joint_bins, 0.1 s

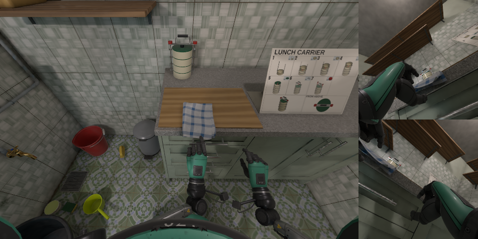R joints -25 47 -29 98 -114 -59 151, 377 -291 841, 90 0 -43, 43 -1 90, 24, tips 15 20 124, 15 74 125, 7 43 74, -10 41 66, -21 39 60. L joints 8 4 -68 73 -117 -74 121, 402 -91 898, 98 -8 -21, -21 -1 -98, 36, tips 15 -12 125, 15 -82 125, 6 -44 74, -10 -40 66, -21 -39 60. Torso joints 334. Base. Head 0 45. Camera 100 0 1389, 67 0 -74, 0 -100 0

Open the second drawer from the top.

128 128 128 128 128 128 128 65 128 128 128 128 128 128 128 128 128 128 128 128 128 128 128 131 127 129 125 129 129 130 97 128 128 128 128 128 128 128 128 128 128 128 128 128 128 128 128 128 128 128 128 128
